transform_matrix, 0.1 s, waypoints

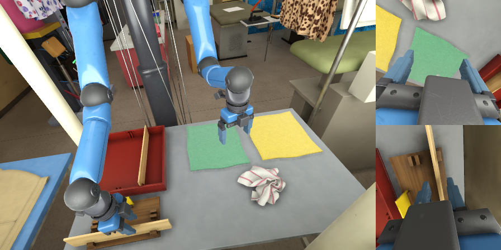R 632 -319 103, 5 20 -98, 96 -27 0, 34. L 555 121 221, 0 0 -100, 0 -100 0, 94. Base. Camera 942 -175 708, -71 23 -66, 40 91 -12
right matrix: 0.265 0.963 0.054 0.632 0.941 -0.271 0.201 -0.319 0.208 -0.003 -0.978 0.103; gripper: 0.034
left matrix: 1.000 0.000 0.000 0.555 0.000 -1.000 0.000 0.121 0.000 0.000 -1.000 0.221; gripper: 0.094
base: 0.000 0.000 0.000

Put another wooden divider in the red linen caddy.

right matrix: 0.265 0.962 0.057 0.632 0.942 -0.272 0.199 -0.319 0.207 0.001 -0.978 0.073
